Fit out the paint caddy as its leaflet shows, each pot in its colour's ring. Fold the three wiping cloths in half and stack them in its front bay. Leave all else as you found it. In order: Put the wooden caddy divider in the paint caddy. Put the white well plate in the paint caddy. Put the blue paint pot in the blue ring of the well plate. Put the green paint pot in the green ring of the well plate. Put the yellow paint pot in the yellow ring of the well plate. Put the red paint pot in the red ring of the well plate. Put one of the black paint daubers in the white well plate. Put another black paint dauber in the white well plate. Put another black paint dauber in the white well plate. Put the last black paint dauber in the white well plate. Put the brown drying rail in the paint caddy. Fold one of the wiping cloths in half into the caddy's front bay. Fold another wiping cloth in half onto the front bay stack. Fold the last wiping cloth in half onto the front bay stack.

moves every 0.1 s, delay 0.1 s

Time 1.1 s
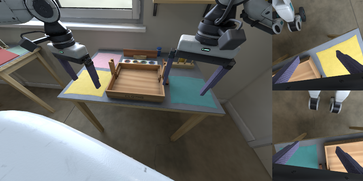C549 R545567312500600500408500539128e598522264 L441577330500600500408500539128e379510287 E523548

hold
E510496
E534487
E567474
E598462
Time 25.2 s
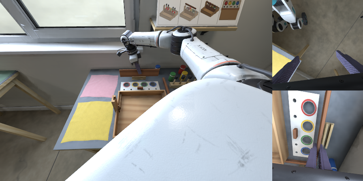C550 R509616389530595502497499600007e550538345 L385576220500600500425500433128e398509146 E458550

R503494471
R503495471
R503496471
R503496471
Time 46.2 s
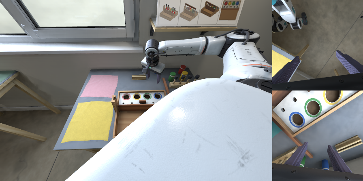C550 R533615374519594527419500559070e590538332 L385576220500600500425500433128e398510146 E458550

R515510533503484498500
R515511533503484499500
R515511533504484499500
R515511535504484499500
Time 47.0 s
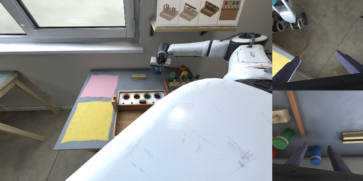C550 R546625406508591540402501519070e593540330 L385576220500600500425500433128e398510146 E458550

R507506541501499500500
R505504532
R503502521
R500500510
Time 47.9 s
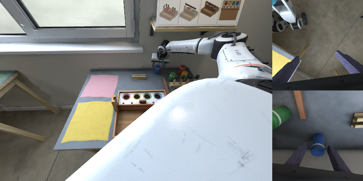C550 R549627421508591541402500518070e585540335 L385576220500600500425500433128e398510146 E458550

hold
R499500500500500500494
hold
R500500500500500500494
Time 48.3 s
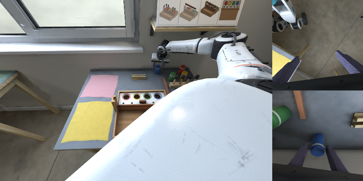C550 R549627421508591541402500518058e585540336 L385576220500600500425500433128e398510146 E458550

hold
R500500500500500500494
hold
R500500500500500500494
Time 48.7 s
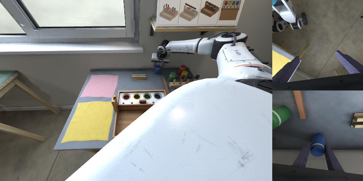C550 R549627421508591541402500518046e585540336 L385576220500600500425500433128e398510146 E458550

hold
R501500500500500500494
hold
hold
R500500500
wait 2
R499494496
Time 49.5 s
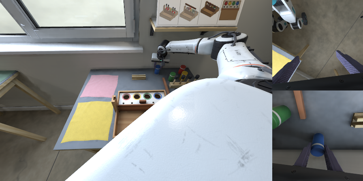C550 R549627421508591541402500518042e585540335 L385576220500600500425500433128e398510146 E458550

R498488490
R497488481501502500500
R495491472500503500500
R494492464500504500500
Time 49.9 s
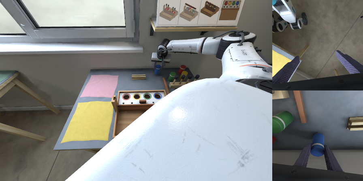C550 R547622413509590542402500520042e591539332 L385576220500600500425500433128e398510146 E458550

R494491458499505500500
R494490455499505500500
R493489456499506500500
R493487456499506500500
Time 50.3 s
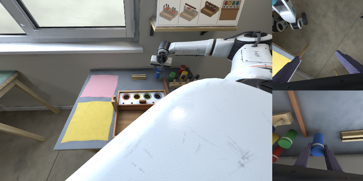C550 R544618393512590541404500528042e598538327 L385576220500600500425500433128e398509146 E458550

R493486456499507500500
R493485457500507500500
R493485457500508500500
R494487456499508500500
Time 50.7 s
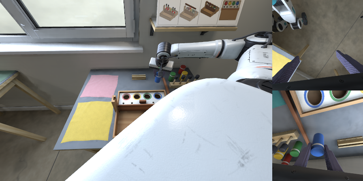C550 R541611374516590540408500538042e601537324 L385576220500600500425500433128e398509146 E458550

R494490457499508500500
R496494459499508500500
R497498462499507500500
R497500468499506500500
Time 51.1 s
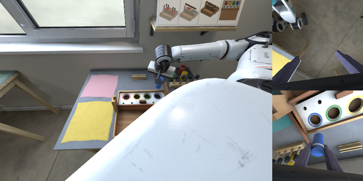C550 R539608356520590538412499548042e600537325 L385576220500600500425500433128e398509146 E458550

R497501473499505499500
R498502478499504499500
R499504482
R499508489
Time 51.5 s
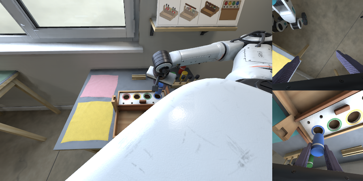C550 R538609346523590536415500553042e597538327 L385576220500600500425500433128e398510146 E458550

R499511496499498500500
R500511500500497501500
R500509500500497501500
hold
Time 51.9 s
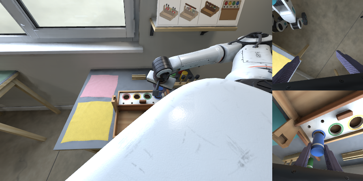C550 R538614345521591536414500550042e597539327 L385576220500600500425500433128e398510146 E458550

R500501500
hold
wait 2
R500501501
R500503501500500499500
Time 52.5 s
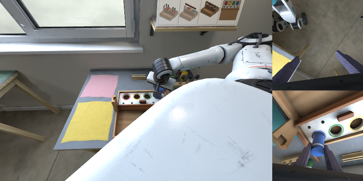C550 R538614345521591536413500550042e598539327 L385576220500600500425500433128e398510146 E458550

R500504500
R500505500500499500500
R500506500500498500500
R500505500500497500500
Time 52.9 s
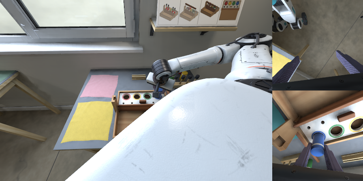C550 R538616345521591536413501549042e597539328 L385576220500600500425500433128e398510146 E458550

R499505500500496500500
R499505500500495500500
R500505500500495500500
R500505500500495500500
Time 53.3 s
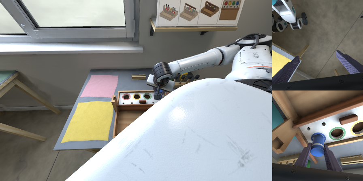C550 R538619345519591538410501543042e598539327 L385576220500600500425500433128e398510146 E458550

R500505500500494500500
R500505500500494500500
R499505500500494500500
R499505500500495500500
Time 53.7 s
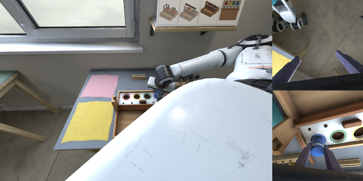C550 R538621345516591539406501535042e599539325 L385576220500600500425500433128e398510146 E458550

R500505500500495501500
R500505500
R500505500500499500500
R500506500
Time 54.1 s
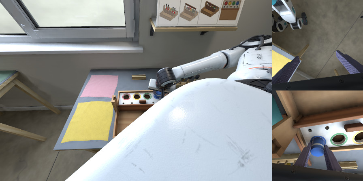C550 R538624345513591540405500530042e600539325 L385576220500600500425500433128e398510146 E458550

R500505500
R500500500
hold
hold
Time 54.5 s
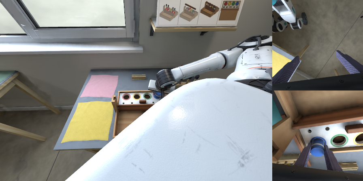C550 R538625345513591540404501530042e600540325 L385576220500600500425500433128e398510146 E458550

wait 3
R500500500500500500514
R500500500500500500510
hold
hold
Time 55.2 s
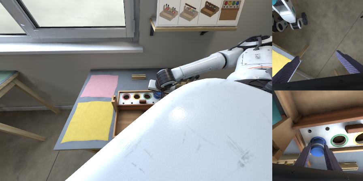C550 R538625345513591540404501530056e600540325 L385576220500600500425500433128e398510146 E458550

hold
hold
hold
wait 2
R500495500500502500500
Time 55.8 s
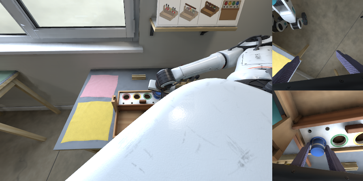C550 R538625345513591540404501530052e600539325 L385576220500600500425500433128e398510146 E458550

R500489501500505500500
R502483504500506500500
R503479509500507500500
R505479512500506500500
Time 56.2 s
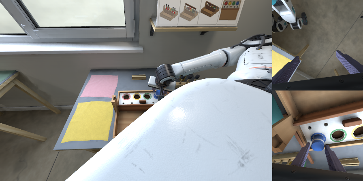C550 R539617347516591539407500538052e601538324 L385576220500600500425500433128e398510146 E458550

R505481514500503500500
R503488510
R501496504500501500500
hold
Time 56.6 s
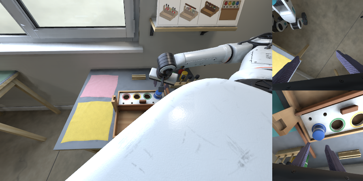C550 R540612351517591538409500541052e602537323 L385576220500600500425500433128e398510146 E458550

R500500500
R501500500501500500510
R506496507501499500500
R512491515500497500500
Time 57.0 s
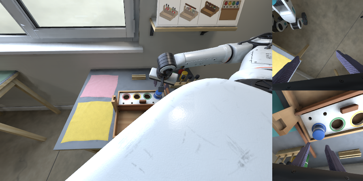C550 R541611353517590539409500540052e603537322 L385576220500600500425500433128e398510146 E458550

R517486523500497500500
R521483528500497500500
R524485530500497500500
R526488531501497500500
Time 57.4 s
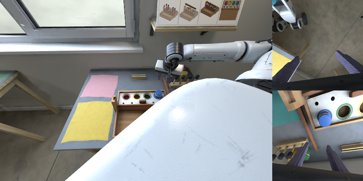C550 R550605364515591539407500536062e611535313 L385576220500600500425500433128e398510146 E458550

R527492532e511501486
R529496532
R529500531
R529502531
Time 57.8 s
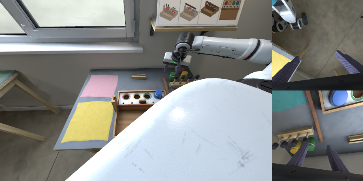C550 R563603378514591540406500534062e614535308 L385576220500600500425500433128e398510146 E458550

R525510529
R521520526
R515525521
R511525516
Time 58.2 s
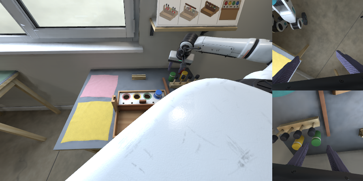C550 R572610390514591540406500535062e613535309 L385576220500600500425500433128e398510146 E458550

R507523512
R505521508
R503518506
R502517504
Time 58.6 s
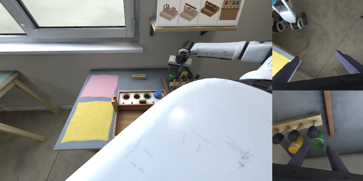C550 R575620394515590540406500535062e611535312 L385576220500600500425500433128e398510146 E458550

R501514503
R501512502
R500510502
R500508502
